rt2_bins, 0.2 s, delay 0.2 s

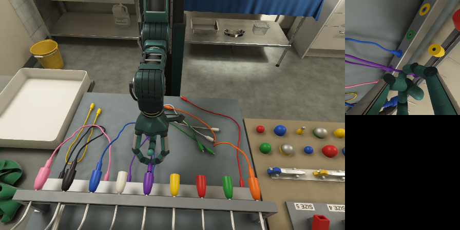R 614 12 990, 58 -2 -82, 82 -2 58, 16, tips 0 30 106, 8 5 148, -9 5 148. Base. Camera 859 67 1526, -61 0 -79, -3 100 3

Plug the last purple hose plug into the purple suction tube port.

0 132 128 129 128 128 128 219 128 128 128 128 128 128 128 128 128 128 128 128
